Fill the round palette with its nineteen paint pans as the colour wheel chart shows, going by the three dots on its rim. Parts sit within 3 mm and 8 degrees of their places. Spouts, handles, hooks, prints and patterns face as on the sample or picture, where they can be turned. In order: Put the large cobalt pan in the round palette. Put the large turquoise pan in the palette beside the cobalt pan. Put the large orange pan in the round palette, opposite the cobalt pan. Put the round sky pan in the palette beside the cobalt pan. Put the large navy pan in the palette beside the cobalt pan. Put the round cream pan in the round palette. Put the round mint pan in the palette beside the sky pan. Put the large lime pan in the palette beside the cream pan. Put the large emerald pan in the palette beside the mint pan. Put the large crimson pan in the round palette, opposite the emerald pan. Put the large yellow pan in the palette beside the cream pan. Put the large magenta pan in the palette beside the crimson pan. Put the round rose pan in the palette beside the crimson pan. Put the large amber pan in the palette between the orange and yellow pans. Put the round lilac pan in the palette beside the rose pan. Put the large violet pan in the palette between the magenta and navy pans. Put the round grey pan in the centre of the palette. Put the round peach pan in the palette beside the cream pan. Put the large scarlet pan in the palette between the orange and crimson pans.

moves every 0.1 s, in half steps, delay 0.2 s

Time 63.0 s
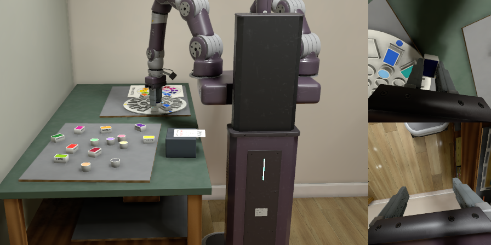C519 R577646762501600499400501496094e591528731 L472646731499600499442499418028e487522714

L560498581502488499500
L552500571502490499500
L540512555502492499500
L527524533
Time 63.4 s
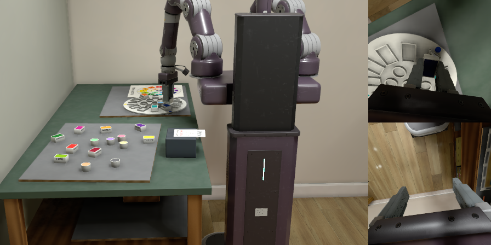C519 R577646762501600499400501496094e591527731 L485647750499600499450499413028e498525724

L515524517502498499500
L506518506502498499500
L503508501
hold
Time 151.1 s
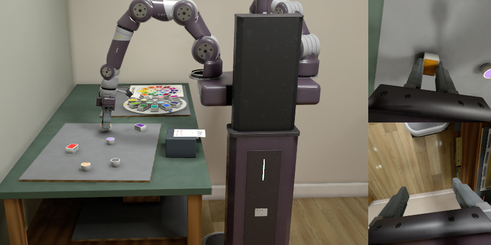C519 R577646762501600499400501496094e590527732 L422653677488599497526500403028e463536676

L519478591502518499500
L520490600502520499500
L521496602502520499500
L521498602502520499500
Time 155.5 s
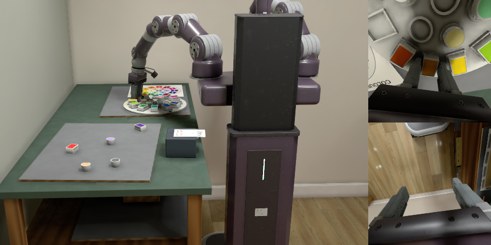C519 R577646762501600499400501496094e590527732 L442655785490599506454500411036e481558734

L498472434499504498508
L494484408
L492494393497502499500
L494498389496504498500
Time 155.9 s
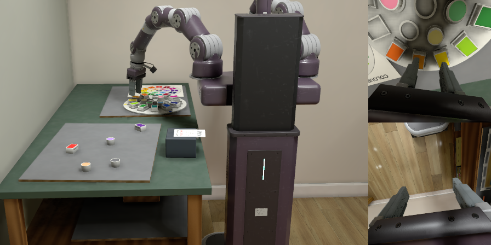C519 R577646762501600499400501496094e590527732 L441647775490599506452501412044e481548730

L493498387498504497500
L493498387498504497500
L494500385496504498500
L492500386496504498500
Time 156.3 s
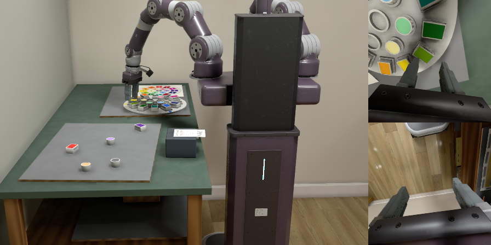C519 R577646762501600499400501496094e590527732 L439647751492600506450501414044e478538718

L494498389496504498500
L493498387496504498500
L492500386
L492500386497504499500
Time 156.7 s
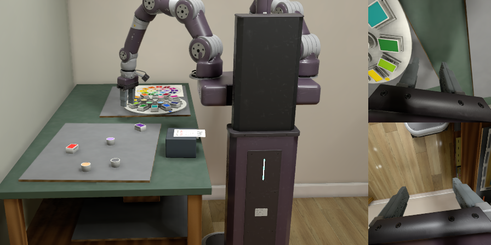C519 R577646762501600499400500496094e590527732 L438647727494600505447501415044e474532705

L493498387496504498500
L492498386496504498500
L493500387496504498500
L495500386496504498500
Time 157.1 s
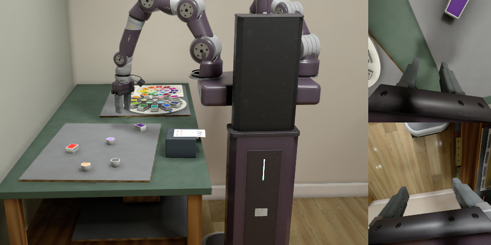C519 R577646762500600499400500496094e590527732 L436647702496600504444501417044e471528691

L493498387495504499500
L493498387
L492500386496504498500
L493500387496504498500
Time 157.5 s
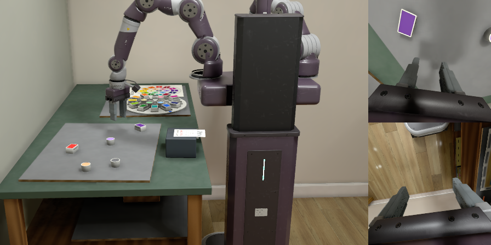C519 R577646762500600499400500496094e590527732 L434647678498600502442501419044e469528677

L492500389496504498500
L496504395
L495510405496502500500
L496520439496502500500
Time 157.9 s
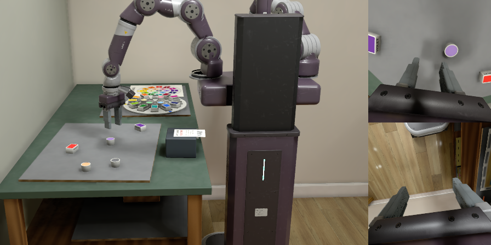C519 R577646762500600499400500496094e590527732 L432647654500600502439501421044e468529662

L499524475
L499516491
L501504497
hold
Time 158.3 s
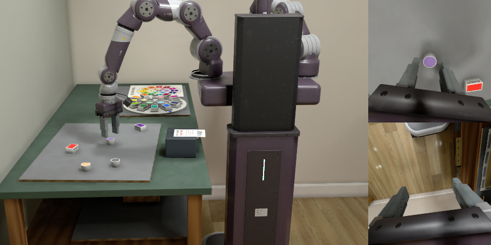C519 R577646761501600499400500496094e590527732 L432652644500600500438500421044e466533654

hold
L503508501
L503518501
L503522501
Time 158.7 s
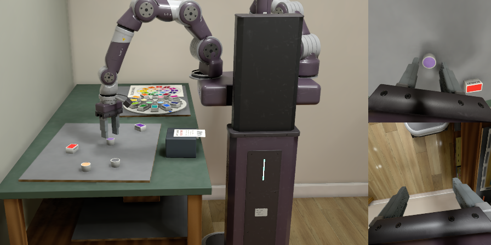C519 R577646761501600499400500496094e590527732 L432652643500600500438500421044e466534654

L502520499
L502514499
L502506499
L500502500
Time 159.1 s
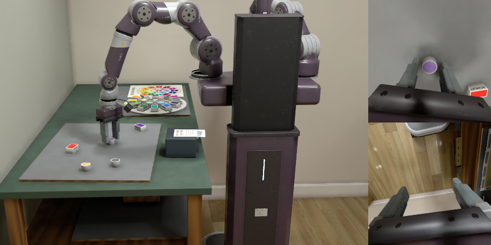C519 R577646761501600499400501496094e590527732 L432657644500600500438500421044e464538654

hold
hold
L502498499500500500482
hold
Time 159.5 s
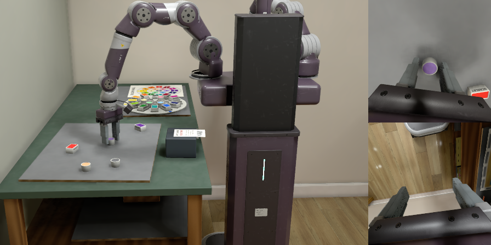C519 R577646761501600499400501496094e590527732 L432658644500600500438500421044e464539653

hold
hold
L502494499
L502484499500500500495
L505470504
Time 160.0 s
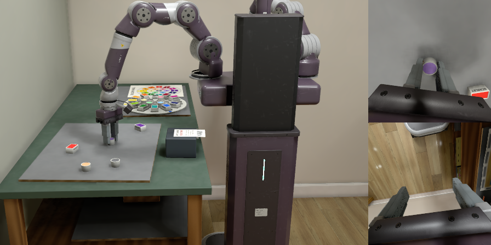C519 R577646761501600499400501496094e590527732 L432658644500600500438500421030e464539653

L512454523
L521446546
L529460571
L536480591
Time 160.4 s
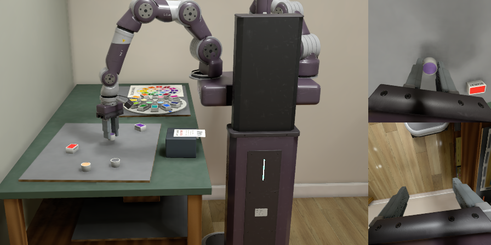C519 R577646761501600500400501496094e590527732 L433652646500600500438499421030e466533656

L539492600
L539498600
L541500599
L541498599
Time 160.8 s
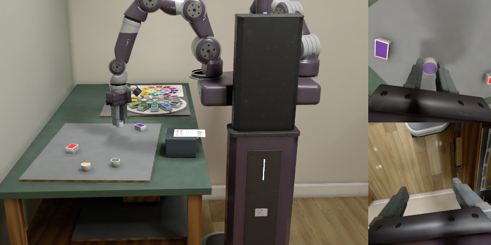C519 R577646762501600499400501496094e590527732 L439646664500600499438499421030e471526667

L540498602504500500500
L542500601
L542498601
L542498601
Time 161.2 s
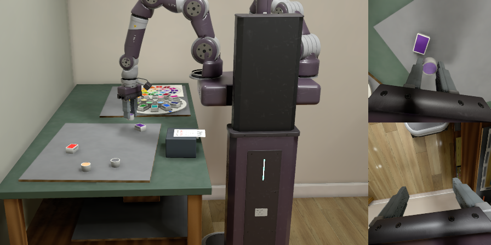C519 R577646762501600499400501496094e590527732 L448646686500600499439499421030e475524681

L542498601
L541498599
L539498600
L541500599
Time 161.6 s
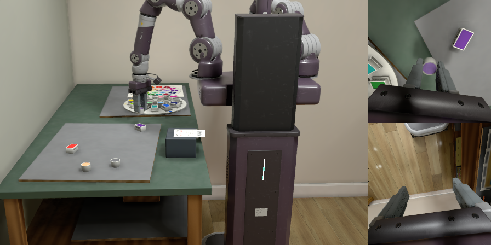C519 R577646762501600499400501496094e590527732 L456646708499600499439499421030e480524696

L542500601
L542498601
L541498599
L542498601
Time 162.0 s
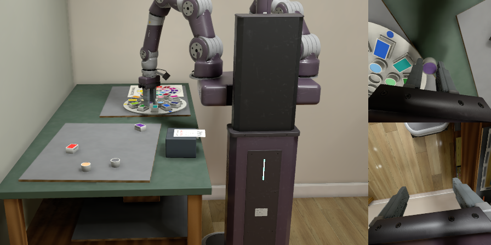C519 R577646762501600499400501496094e590527732 L464646730499600499439499421030e487526709

L541498599503500498500
L540498597
L537498590
L534500580
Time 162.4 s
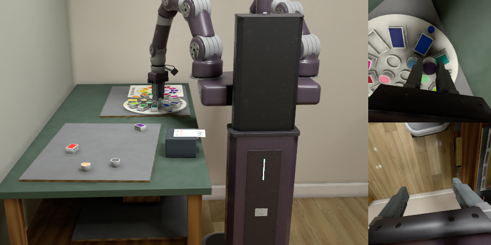C519 R577646762501600499400501496094e590527732 L473646752499600499439499421030e493530721

L526512559
L518524538
L510522520
L503516505
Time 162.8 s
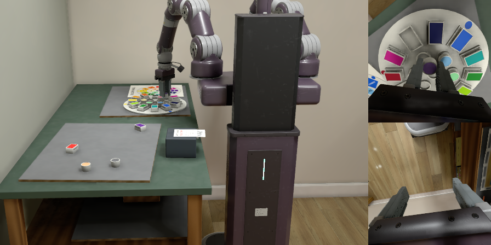C519 R577646762501600499400501496094e590527732 L479648770500600499439499421030e498536730

L502508499
hold
hold
L501502497
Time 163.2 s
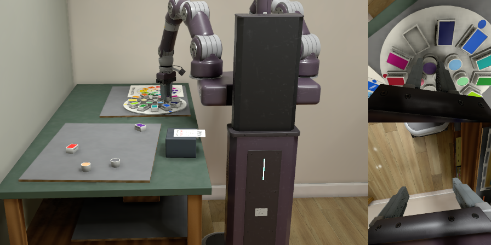C519 R577646762501600499400501496094e590527732 L480652772500600500439500421030e498539732

L501508497
L501508497
L499508498
L500510500
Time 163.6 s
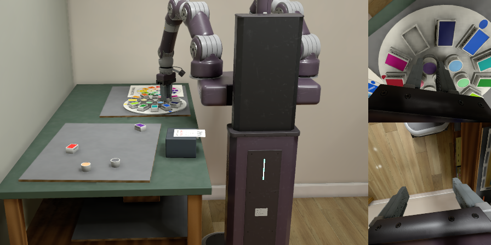C519 R577646762501600499400501496094e590527732 L480654772500600500439500421030e497541733

L502510499
hold
hold
hold
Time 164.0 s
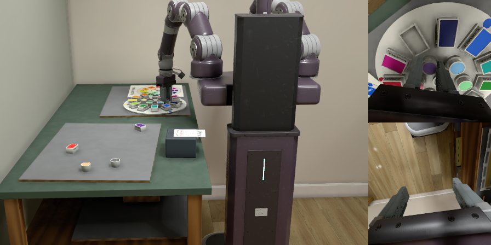C519 R577646762501600499400501496094e590527732 L480656772500600500439500421030e497542733

hold
L503500498500500500510
L503500498500500500508
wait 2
L501484497
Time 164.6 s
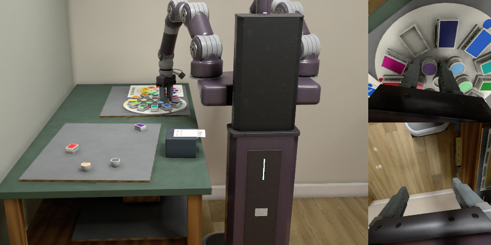C519 R577646762501600499400501496094e590527732 L480656772500600500439500421038e497542733

L501460497
L498454480500502500500
L490464452
L481478425500502500505
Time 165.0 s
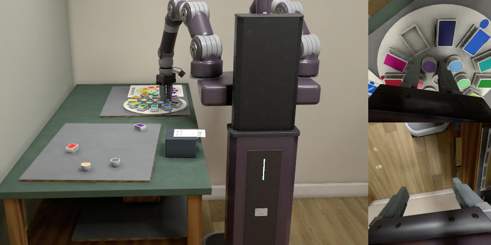C519 R577646762501600499400501496094e590527732 L480652772500600500439500421038e498539732

L476490405500504500500
L473496397498506501500
L474498394
Re498502501 L473500393498504501500e478484443
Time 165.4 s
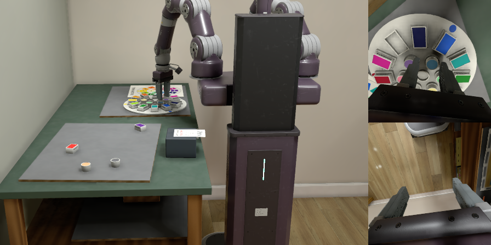C519 R577646762501600499400500496094e590527732 L476647757500600501437501423043e495531723

L472500391498506501500
L472498391
L473498393497504499500
L474500390497506499500
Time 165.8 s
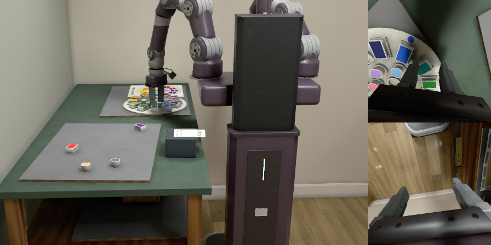C519 R577646762501600499400500496094e590527732 L470647734500600501434501425043e490526711

L473500393
L473498393497504502500
L473498393497506502500
L474502394
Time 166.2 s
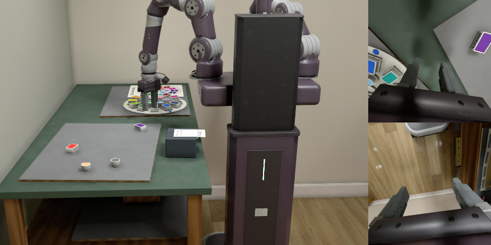C519 R577646762501600499400500496094e590527732 L464647711501600501431501427043e484524697

L477508402498504501500
L484516426
L491524461
L496520486
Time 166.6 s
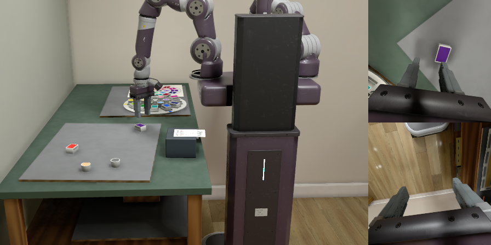C519 R577646762500600499400500496094e590527732 L458648689500600501429501430043e478524683

L500510496
hold
hold
hold
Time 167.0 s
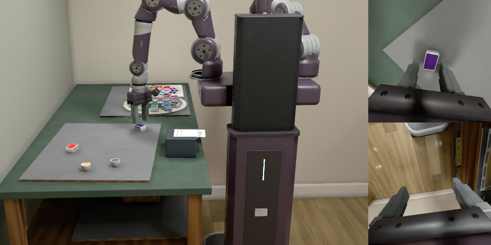C519 R577646762501600499400501496094e590527732 L457652684500600500428501430043e475527681

L501506495500504500500
L503514493500506500500
L501520495
L502520496
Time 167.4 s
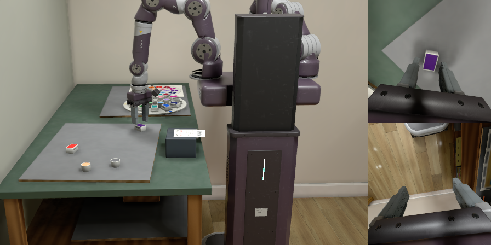C519 R577646762501600499400500496094e590527732 L457653684500600500428500431043e475528680

L503514498
L502506499
L502502499
hold
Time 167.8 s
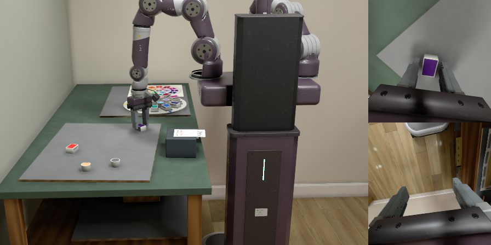C519 R577646762501600499400501496094e590527732 L457657683500600500427500432043e472531680

hold
L502498499500500500482
hold
hold
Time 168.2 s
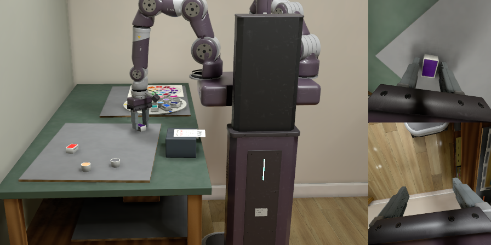C519 R577646762501600499400501496094e590527732 L457658683500600500427500432043e472532681

hold
L502496499
L502486499500500500495
L504472502
L510454517501494502500
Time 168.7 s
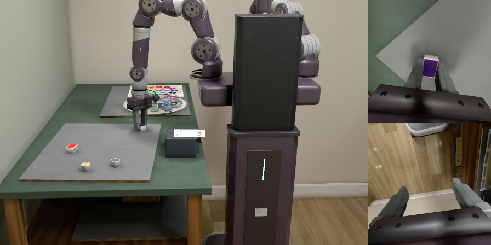C519 R577646762501600499400501496094e590527732 L457657683500600500427500432028e472532681

L519446540500488500500
L530458566500482500500
L537478585502478499500
L541492592503474498500
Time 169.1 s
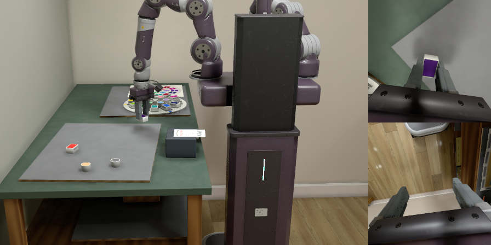C519 R577646761501600499400501496094e590527732 L459648690499600499431499428028e478524683

L543498595503474498500
L543498595502474499500
L545498594502474499500
L545498594503474498500
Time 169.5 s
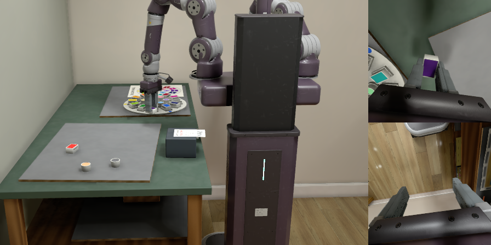C519 R577646762501600499400501496094e590527732 L468646710500600499446499416028e485522696

L543498595503474498500
L543498595503472498500
L543498595503472498500
L543498595502474499500
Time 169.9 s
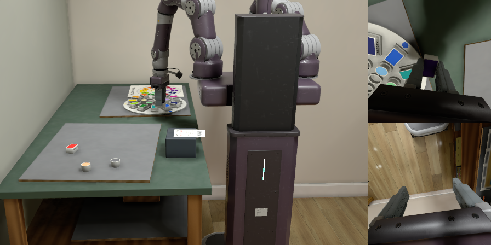C519 R577646762501600499400501496094e590527732 L477646731500600499464499407028e492523709

L542498594502474499500
L543498595503474501500
L541498592503474501500
L539498584503476498500
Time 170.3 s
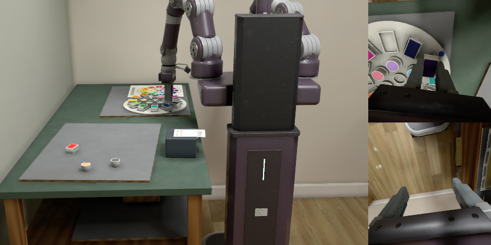C519 R577646762501600499400501496094e590527732 L485646752500600499484499401028e499527720

L535502574503478498500
L525514553502484499500
L516524535502490499500
L509524518
